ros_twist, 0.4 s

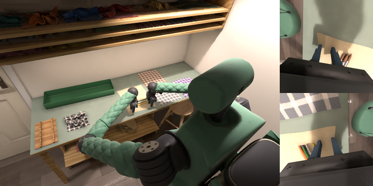R 677 -206 13, 0 0 -100, -100 9 0, 32. L 699 -25 13, 0 1 -100, 100 -9 0, 30. Base. Camera -77 426 1045, 61 -41 -68, -52 -85 4

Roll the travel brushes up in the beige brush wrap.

right_twist: {linear: {x: 0.009, y: -0.001, z: 0.000}, angular: {x: 0.00, y: 0.01, z: 0.00}}
right_gripper: {position: 0.021}
left_twist: {linear: {x: 0.010, y: -0.001, z: 0.000}, angular: {x: -0.01, y: 0.01, z: 0.00}}
left_gripper: {position: 0.021}
cmd_vel: {linear: {x: 0.000, y: 0.000}, angular: {z: 0.000}}
